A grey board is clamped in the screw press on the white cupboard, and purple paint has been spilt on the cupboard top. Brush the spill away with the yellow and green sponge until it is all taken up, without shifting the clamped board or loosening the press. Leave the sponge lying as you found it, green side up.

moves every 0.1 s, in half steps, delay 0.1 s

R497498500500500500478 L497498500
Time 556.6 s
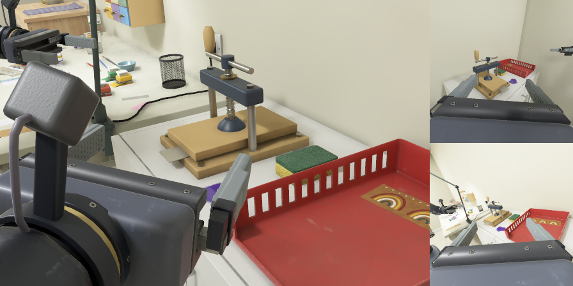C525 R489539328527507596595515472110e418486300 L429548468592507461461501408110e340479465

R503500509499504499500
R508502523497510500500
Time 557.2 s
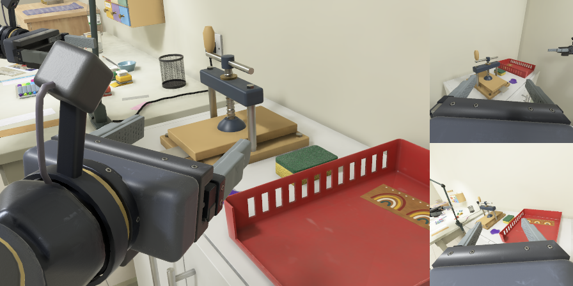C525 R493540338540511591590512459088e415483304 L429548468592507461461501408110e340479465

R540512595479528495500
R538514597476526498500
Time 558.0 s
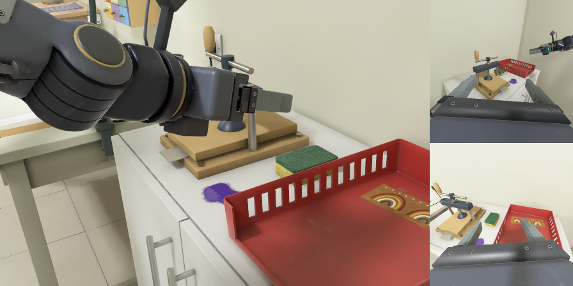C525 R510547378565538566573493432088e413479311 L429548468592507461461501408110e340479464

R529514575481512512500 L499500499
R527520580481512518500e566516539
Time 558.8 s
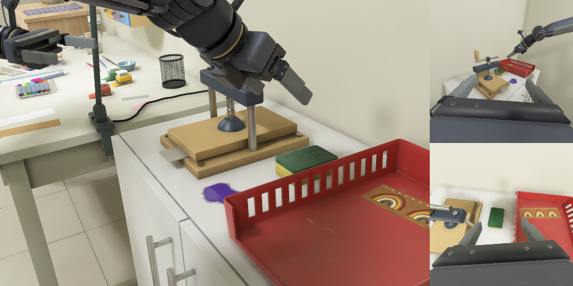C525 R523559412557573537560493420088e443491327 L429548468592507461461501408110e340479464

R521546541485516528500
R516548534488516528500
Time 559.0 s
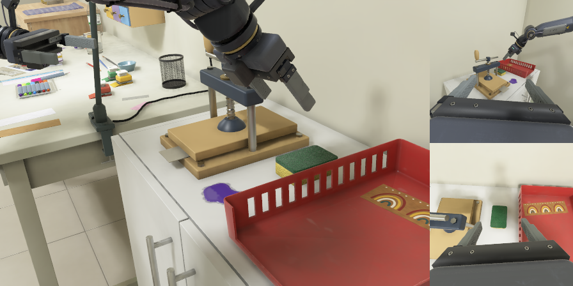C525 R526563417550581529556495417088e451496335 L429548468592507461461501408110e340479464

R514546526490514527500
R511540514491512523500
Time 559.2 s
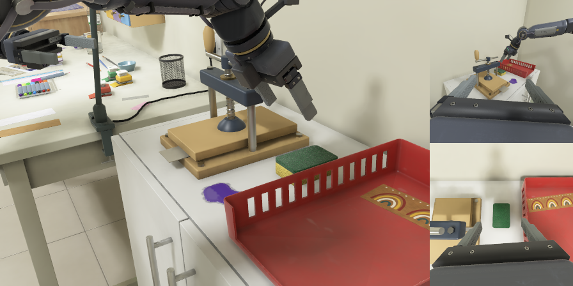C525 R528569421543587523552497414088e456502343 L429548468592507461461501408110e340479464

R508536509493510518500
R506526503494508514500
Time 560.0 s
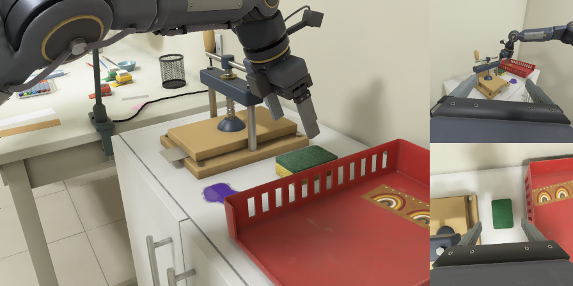C525 R530577423531594515545500411088e462512354 L429548468592507461461501408110e340479464

hold
hold
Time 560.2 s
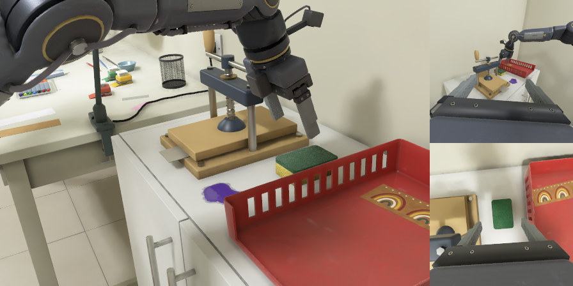C525 R530576423531594515545500411088e462512354 L429548468592507461461501408110e340479464

hold
R499496496
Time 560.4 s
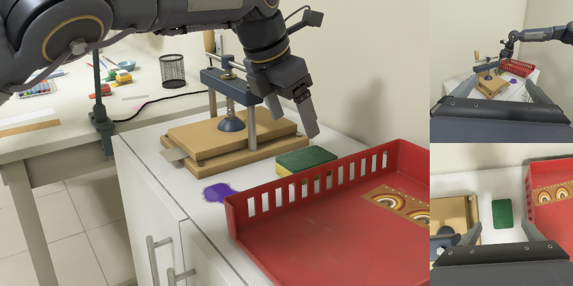C525 R530576423531594515545500411088e462512354 L429548468592507461461501408110e340479464

hold
hold
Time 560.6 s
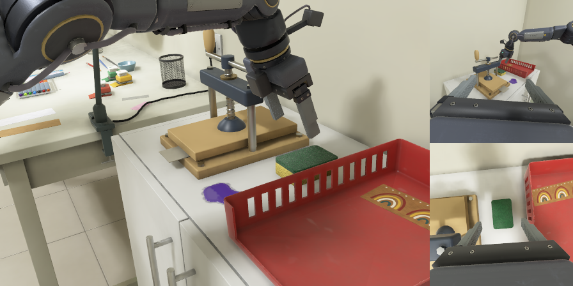C525 R530576423531594515545500411088e462512353 L429548468592507461461501408110e340479464

hold
R506516503
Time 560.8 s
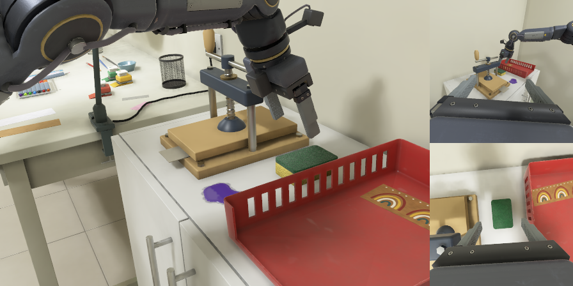C525 R530576422531594515545500411088e462512353 L429548468592507461461501408110e340479464

R514536506
R520556506
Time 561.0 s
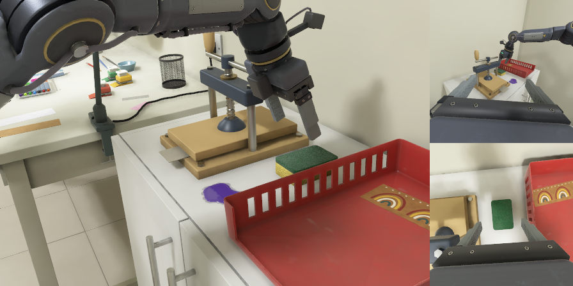C525 R531578423531594515545500411088e462513354 L429548468592507461461501408110e340479464

R523564506
R518560507
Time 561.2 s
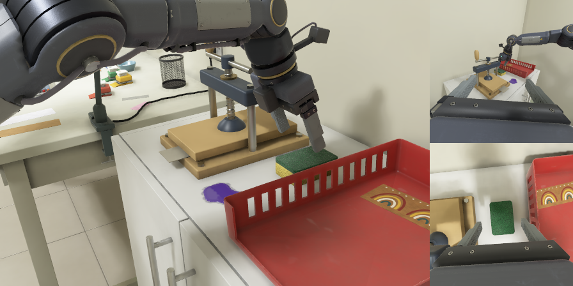C525 R533585424531594515545500411088e464517356 L429548468592507461461501408110e340479464

R514548506501498499486
R508534503
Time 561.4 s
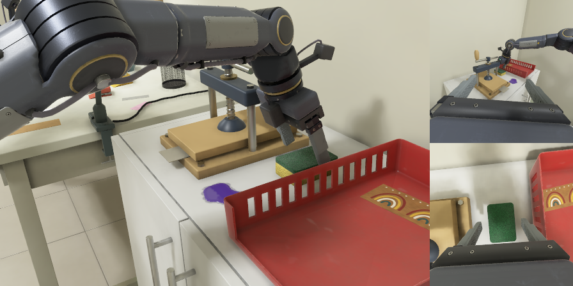C525 R535591425531594515545500411088e466521357 L429548468592507461461501408110e340479464

R504522501500500500500
R501510501
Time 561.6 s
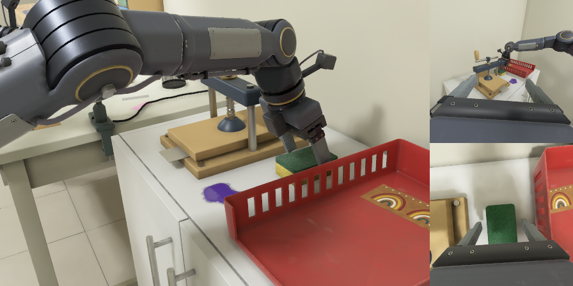C525 R536595425531594516546500411088e467524358 L429548468592507461461501408110e340479464

hold
R499500499
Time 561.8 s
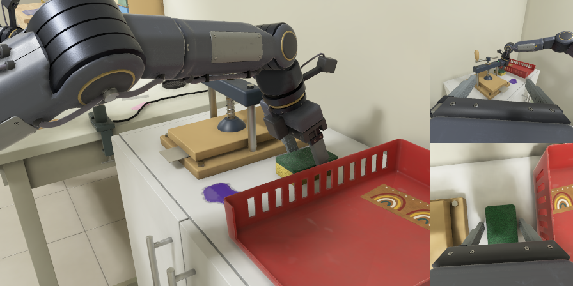C525 R536596425531594516546500411074e467525359 L429548468592507461461501408110e340479464

R497500497500500500476
hold
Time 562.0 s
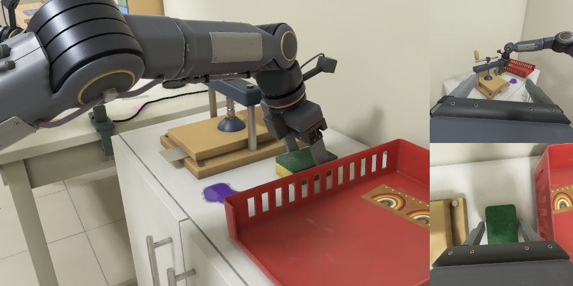C525 R536596425531594516546500411067e467525359 L429548468592507461461501408110e340479464

R499498499
hold
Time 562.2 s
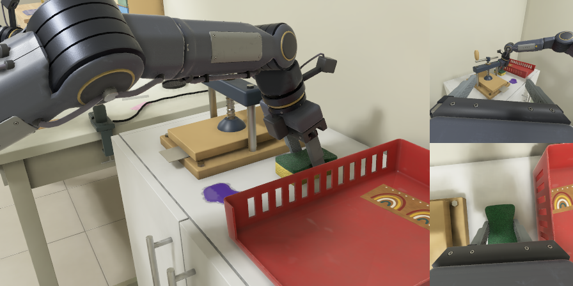C525 R536596425531594516546500411052e467525359 L429548468592507461461501408110e340479464

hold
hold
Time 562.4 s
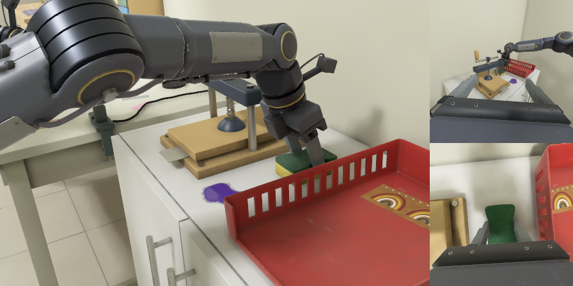C525 R536596425531594516546500411051e467525359 L429548468592507461461501408110e340479464

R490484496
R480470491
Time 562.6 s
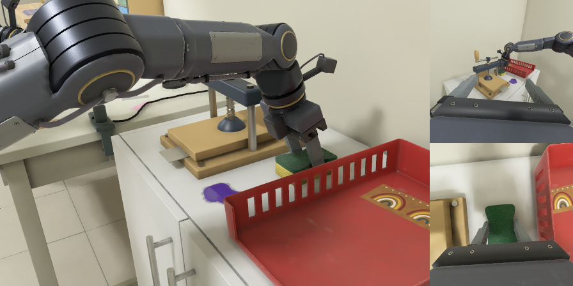C525 R536596425531594515546500411051e467525359 L429548468592507461461501408110e340479464

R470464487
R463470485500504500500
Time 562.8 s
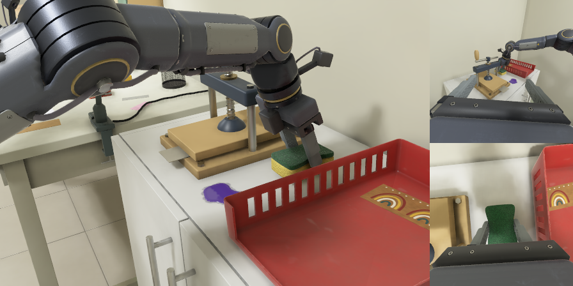C525 R534592424531594515546500411055e466522357 L429548468592507461461501408110e340479464

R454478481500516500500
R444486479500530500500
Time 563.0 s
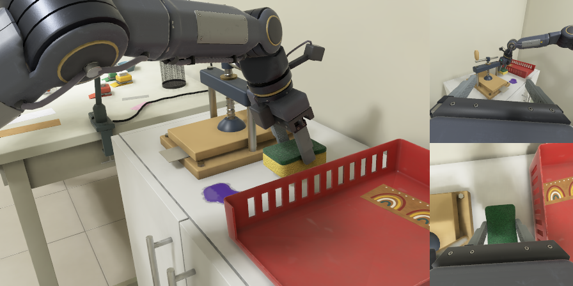C525 R530589423532594515543500410061e464517354 L429548468592507461461501408110e340479464

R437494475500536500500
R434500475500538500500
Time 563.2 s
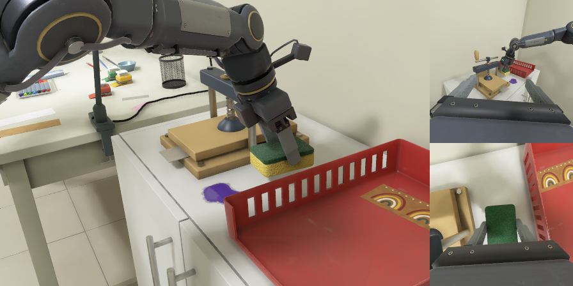C525 R523588421533594511532500405063e462512353 L429548468592507461461501408110e340479464

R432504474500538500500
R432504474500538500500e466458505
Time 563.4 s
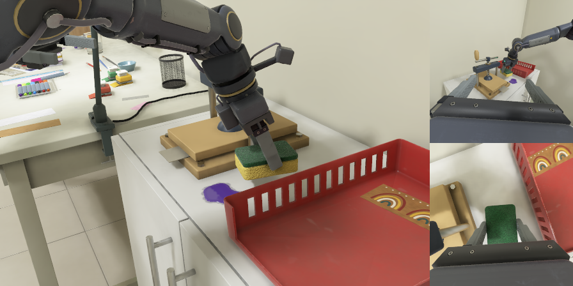C525 R516589418535594506518500402064e458507352 L429548468592507461461501408110e340479464

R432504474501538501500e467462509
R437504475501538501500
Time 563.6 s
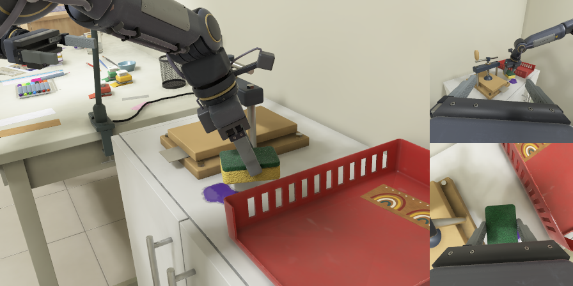C525 R509589415536593501504500400061e455502352 L429548468592507461461501408110e340479464

R447504479499538501500
R458502482499534501500
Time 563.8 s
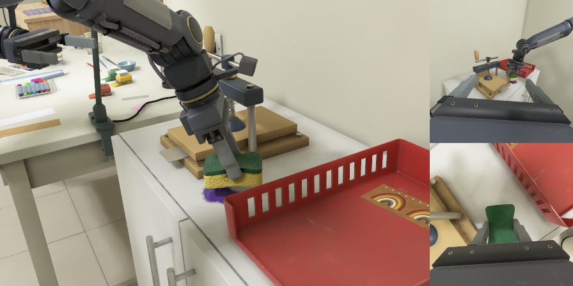C525 R503590413535594497490500400051e451498353 L429548468592507461461501408110e340479465

R476500490500522500500
hold
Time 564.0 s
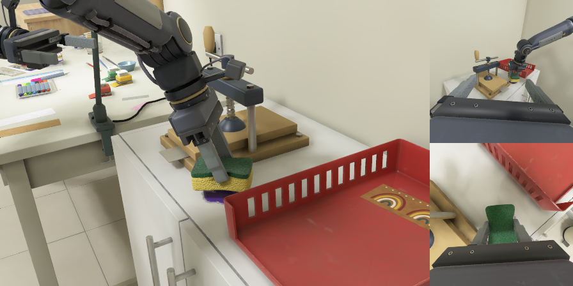C525 R499590411534594492479500402051e449496354 L429548468592507461461501408110e340479465

R497500497
hold
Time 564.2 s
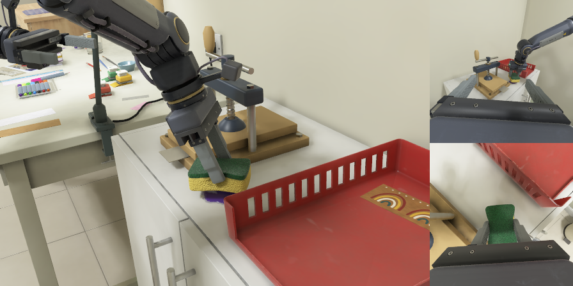C525 R498590411534594492477500403051e449496355 L429548468592507461461501408110e340479465

hold
R500512500
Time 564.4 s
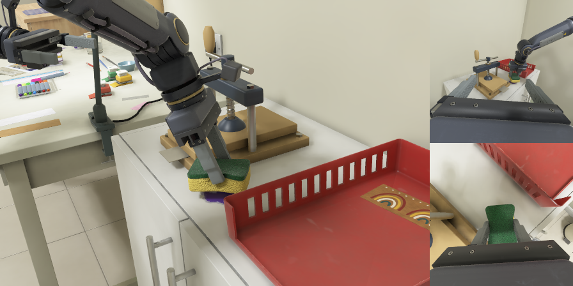C525 R498590411534594492477500403051e449496355 L429548468592507461461501408110e340479465

R500524500
R500528497
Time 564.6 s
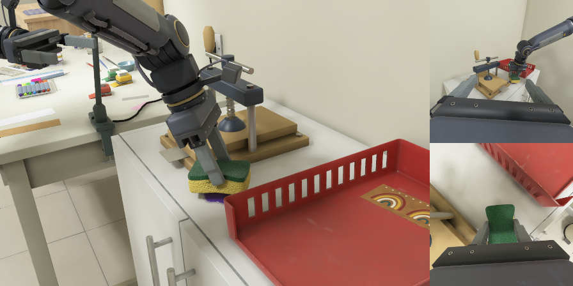C525 R498592411534594492477500403051e449496355 L429548468592507461461501408110e340479465

R500522497
R499516499
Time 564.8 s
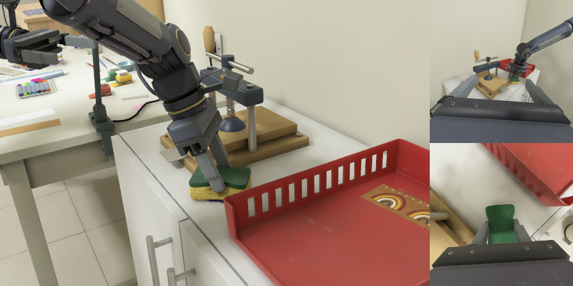C525 R498595411534594492477500403051e450498356 L429548468592507461461501408110e340479465

R500510500
R507506504
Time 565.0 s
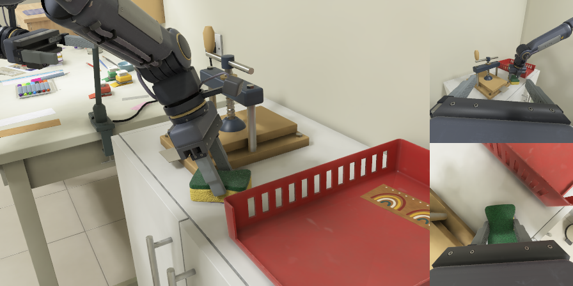C525 R498596411534594492477500403051e450498356 L429548468592507461461501408110e340479465

R514504509
R514502509
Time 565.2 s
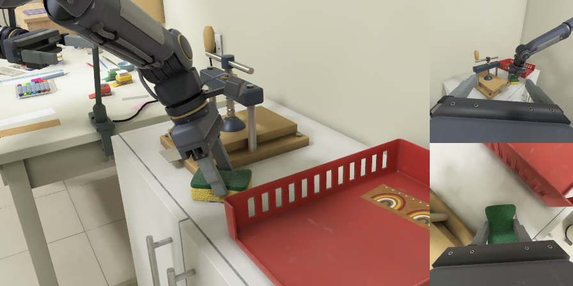C525 R499597412534594492477500403051e451499357 L429548468592507461461501408110e340479465

R510502507
R503502503
